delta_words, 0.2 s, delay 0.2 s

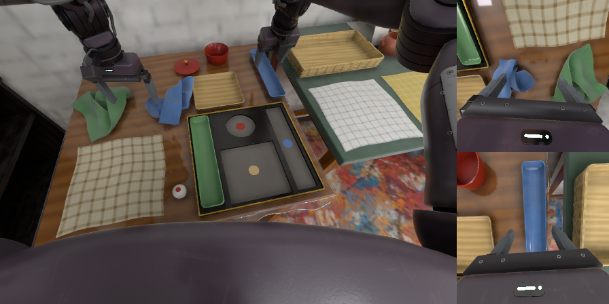R 144 392 595, -6 96 29, 97 -1 25, 80. L -266 366 383, 0 100 0, -100 0 0, 110. Base. Head 0 60. Camera 1168, 0 87 50, 100 0 0

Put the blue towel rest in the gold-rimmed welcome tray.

R right 1 down 1 away 5 tipaway 1 cw 2 L right 0
